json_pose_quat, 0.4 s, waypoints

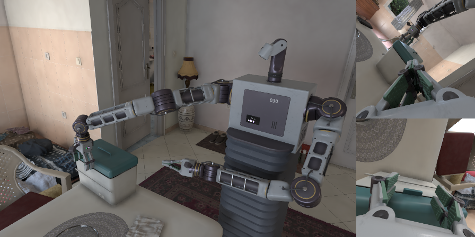R 625 -715 922, -1 -16 -99, -4 -99 16, 88. L 390 -355 953, 32 -95 0, -39 -13 91, 0. Camera 1217 333 1612, -74 -56 -36, -61 79 3
{"right": {"position": [0.625, -0.715, 0.922], "rotation": [0.078, 0.997, -0.019, -0.006], "gripper": 0.088}, "left": {"position": [0.390, -0.355, 0.953], "rotation": [0.658, 0.706, -0.035, 0.259], "gripper": 0.000}}

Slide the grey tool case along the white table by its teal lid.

{"right": {"position": [0.623, -0.715, 0.909]}, "left": {"position": [0.382, -0.366, 0.955], "rotation": [0.650, 0.725, -0.022, 0.228]}}
